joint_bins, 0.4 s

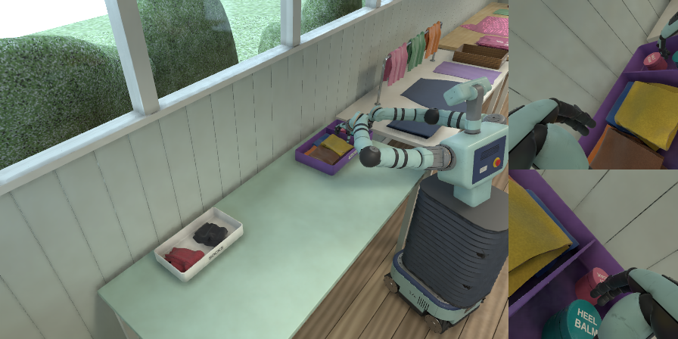R joints 95 10 -62 44 64 -64 59, 703 97 61, 12 4 -99, 94 32 13, 70, tips 13 -2 105, 18 81 105, 3 81 105. L joints 74 98 -49 116 91 -68 66, 556 341 192, 14 -1 -99, -99 2 -14, 70, tips 13 2 104, 18 -81 105, 3 -81 105. Torso joints 157. Base. Camera -714 1578 1267, 71 -38 -59, -51 -86 -5

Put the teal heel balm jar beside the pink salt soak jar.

137 136 137 141 139 107 132 223 128 128 128 128 128 128 128 128 128 128 128 128 128 128 128 128 225 128 128 128 128 128 128 128 128 128 128 128 128 128
